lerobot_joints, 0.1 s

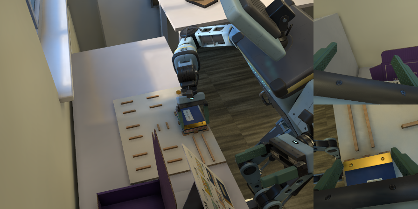R joints 86 53 -72 131 -101 60 -18, 378 -94 837, 2 59 -81, 100 -1 1, 97. L joints 49 64 42 136 -120 82 1, 430 464 1247, 99 7 -8, 3 -90 -44, 110. Torso joints 374. Base. Camera 693 872 1855, -12 -74 -66, -97 23 -8
{"right_j1.pos": 85.7, "right_j2.pos": 53.4, "right_j3.pos": -72.1, "right_j4.pos": 130.6, "right_j5.pos": -101.1, "right_j6.pos": 60.4, "right_j7.pos": -18.5, "right_grip.pos": 88, "left_j1.pos": 49.0, "left_j2.pos": 63.6, "left_j3.pos": 41.8, "left_j4.pos": 136.0, "left_j5.pos": -120.2, "left_j6.pos": 82.1, "left_j7.pos": 1.3, "left_grip.pos": 100, "t1.pos": 374.2, "forward.pos": 0.0, "left.pos": 0.0, "turn_left.pos": 0.0}

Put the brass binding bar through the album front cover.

{"right_j1.pos": 85.5, "right_j2.pos": 53.3, "right_j3.pos": -72.1, "right_j4.pos": 130.5, "right_j5.pos": -101.2, "right_j6.pos": 60.3, "right_j7.pos": -18.6, "right_grip.pos": 100, "left_j1.pos": 49.0, "left_j2.pos": 63.6, "left_j3.pos": 41.7, "left_j4.pos": 136.0, "left_j5.pos": -120.2, "left_j6.pos": 82.1, "left_j7.pos": 1.3, "left_grip.pos": 100, "t1.pos": 374.2, "forward.pos": 0.0, "left.pos": -0.1, "turn_left.pos": 0.0}
